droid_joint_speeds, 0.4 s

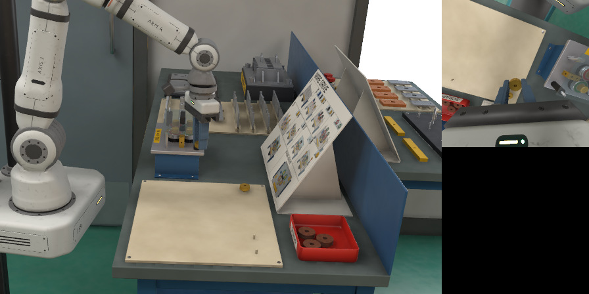R joints -11 3 118 -1 58 -21, 449 75 137, 1 -1 -100, -54 84 -1, 25. Torso joints 411. Base. Camera 641 -1261 685, -10 92 -38, 99 13 6

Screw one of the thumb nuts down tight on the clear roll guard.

[-0.51, -0.13, -0.03, 0.01, 0.14, -1.51, 1.00, 0.000, 0.000, 0.000, 0.000]
